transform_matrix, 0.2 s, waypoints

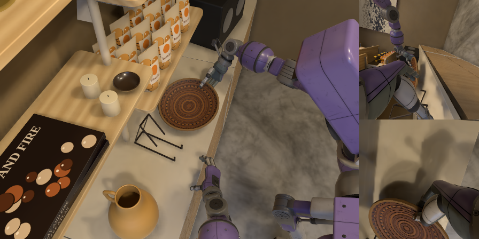R 615 -455 87, 45 82 -36, 1 -41 -91, 1, tips 16 35 124, 21 50 126, 4 51 124, -13 47 121. L 500 -35 67, 65 -32 -69, 17 94 -28, 96, tips 15 9 124, 21 -102 125, 4 -102 125, -12 -103 122. Camera 405 479 1074, 20 -58 -79, -95 -32 0
right matrix: 0.894 0.011 0.448 0.615 -0.405 -0.406 0.819 -0.455 0.191 -0.914 -0.358 0.087; gripper: 0.001; thumb: 0.016 0.035 0.124; index: 0.021 0.050 0.126; middle: 0.004 0.051 0.124; ring: -0.013 0.047 0.121
left matrix: -0.743 0.174 0.646 0.500 -0.059 0.945 -0.322 -0.035 -0.666 -0.277 -0.692 0.067; gripper: 0.096; thumb: 0.015 0.009 0.124; index: 0.021 -0.102 0.125; middle: 0.004 -0.102 0.125; ring: -0.012 -0.103 0.122

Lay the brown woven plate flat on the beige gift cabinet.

right matrix: 0.886 -0.083 0.456 0.614 -0.452 -0.375 0.810 -0.439 0.104 -0.923 -0.370 0.069; gripper: 0.000; thumb: 0.019 0.067 0.109; index: 0.019 0.028 0.115; middle: 0.005 0.048 0.123; ring: -0.012 0.043 0.119
left matrix: -0.821 0.169 0.545 0.466 -0.062 0.923 -0.380 -0.002 -0.567 -0.346 -0.747 0.074
